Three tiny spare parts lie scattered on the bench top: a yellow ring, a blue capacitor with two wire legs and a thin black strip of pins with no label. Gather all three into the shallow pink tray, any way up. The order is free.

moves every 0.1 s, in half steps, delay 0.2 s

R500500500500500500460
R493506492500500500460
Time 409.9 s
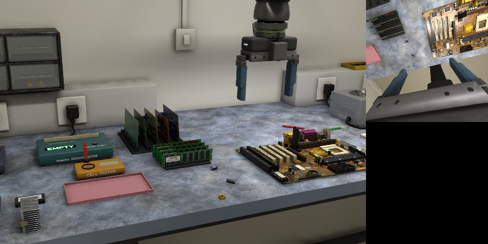C517 R548555468500600500593500536110

R483514481500500500460
R468528462
R454542446500500500460
R444552437500500500460
R441558433500500500460
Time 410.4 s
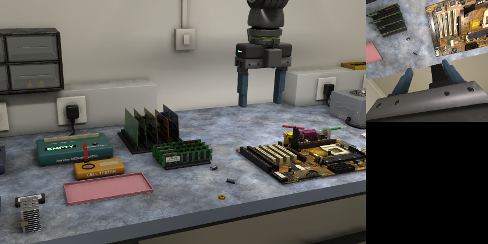C517 R543559463500600500593500536070

R444562435501500502460
R446566436499500503477
R451570443
R455578448
R467570460
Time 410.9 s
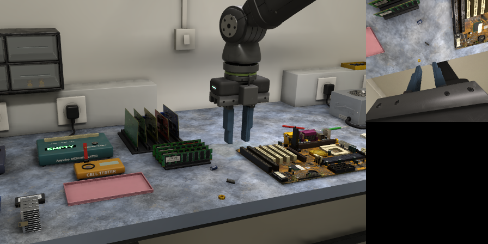C517 R529575446500600500593500536028

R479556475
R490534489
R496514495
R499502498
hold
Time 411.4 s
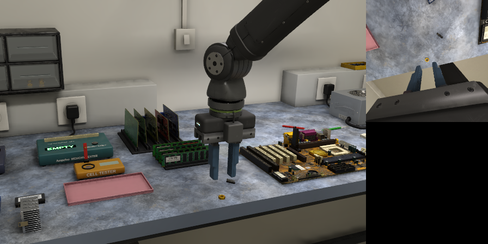C517 R523589438500600500593500535028

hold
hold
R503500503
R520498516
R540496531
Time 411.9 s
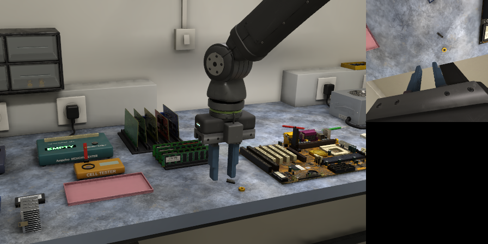C517 R523589438500600500593500536028

R552500539
R549506538
R531506523
hold
hold
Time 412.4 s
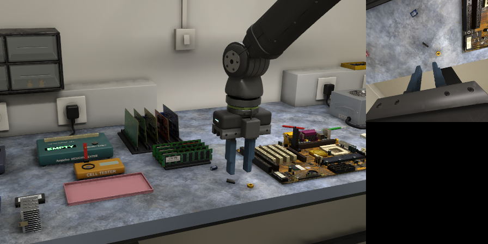C517 R533589446499600499593501535028

hold
R512500511
R524500519
R531500523
R529500522
R517500513
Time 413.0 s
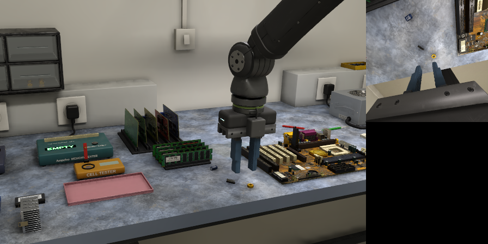C517 R536590448500600500593501536028

hold
R502500499
hold
R500504500
R501520502
R501538504
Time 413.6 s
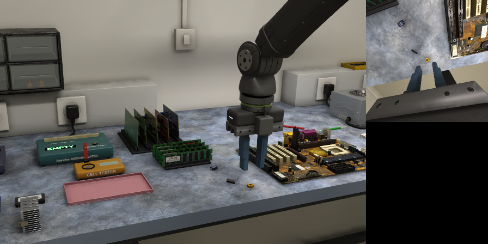C517 R540590451500600500593500536028

R501546502
R498542501
R500530500
R500520500
hold
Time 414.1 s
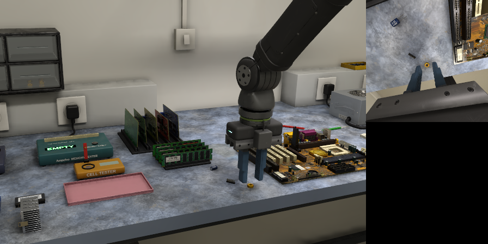C517 R540598452500600500593500536028

hold
hold
R500500500502500499471
hold
R500500500500500500500
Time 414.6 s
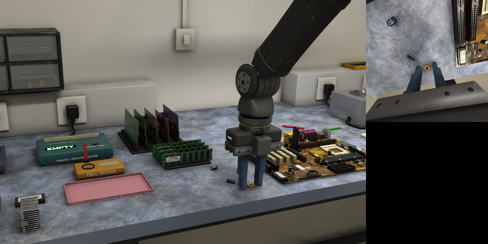C517 R540600452500600500593500536028

hold
hold
hold
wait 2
R500494500
R500482500
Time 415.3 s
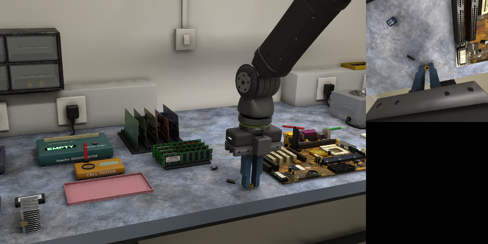C517 R540601452500600500593500536013

R500470500
R500458500
R500462500
hold
R500496500
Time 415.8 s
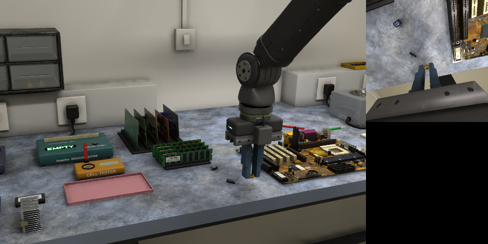C517 R540593452500600500593500536013

hold
hold
R485488501500496500500
R466474501500492500500
R435470501500488500500
R410478501500488500500
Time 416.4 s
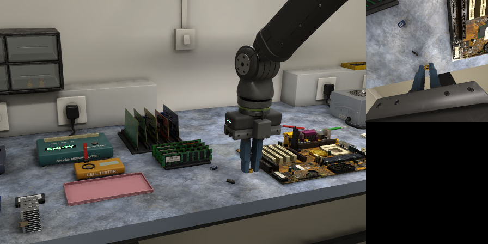C517 R538591452500600500593500537013

R394486500500486500500
R392492501498486501500
R387496503498486501500
R387498503501486502500
R388502500501486502500
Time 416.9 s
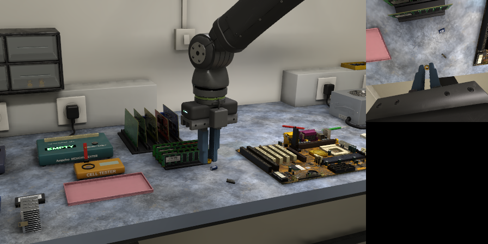C517 R513586452501600500588500548013

R388506500501486502500
R391512501500486500500
R393520503500486500500
R399536503499486503500
R416546501499488503500
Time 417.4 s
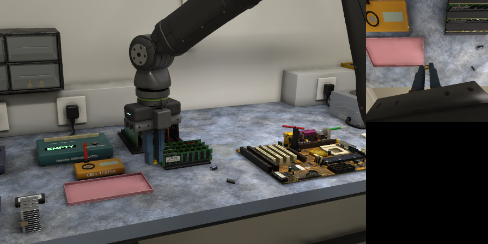C517 R484588452501600500581499559013

R443548500501490502500
R468542500501492502500
R490528501501494502500
R498516501500498500515
R500508500
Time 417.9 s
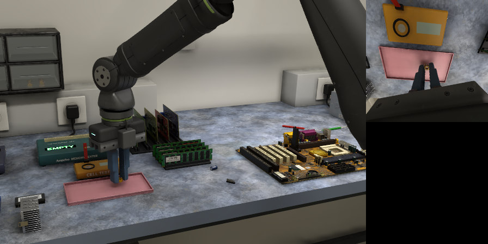C517 R468598452500600500575500566013

hold
hold
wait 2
R506480500500498500500
R517458501500496500500
R544444504500492500500
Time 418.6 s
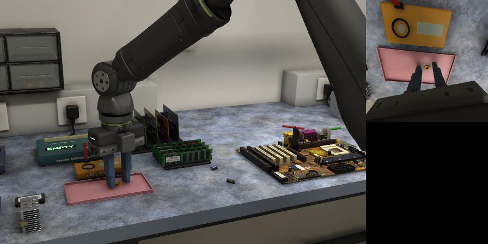C517 R468600452500600500575500567028

R572444505500486500500
R595456506500484500500
R608472507500484500500
R615486507500486500500
R615494507499486498500
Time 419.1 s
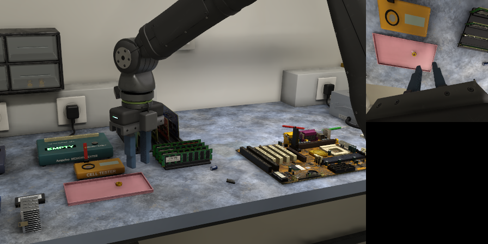C517 R481588453500600500568500573028

R611500509499484498500
R615502509501484497500
R613506508502486499500
R606510506500486500500
R582516506499488498500
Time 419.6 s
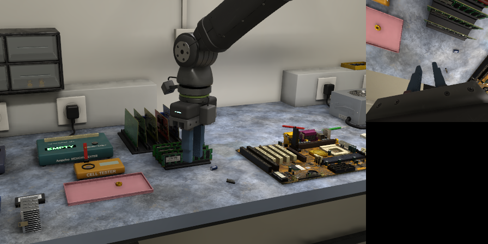C517 R511586455499600500558500582028

R554518505499490498500
R526514502
hold
R500500500
hold
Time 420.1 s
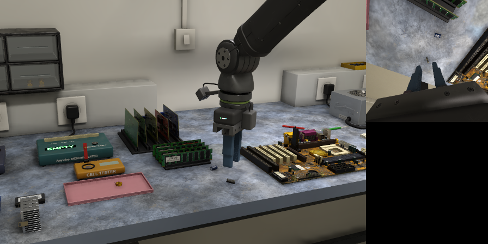C517 R530590457499600500550501587028

R500504500
R500520500
R500538500
R500546500
R500542500
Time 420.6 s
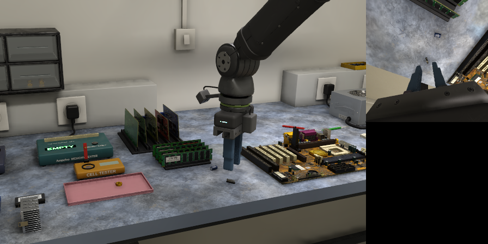C517 R530592457500600500550500587028

R498530501
R500518500
R500508500
hold
hold
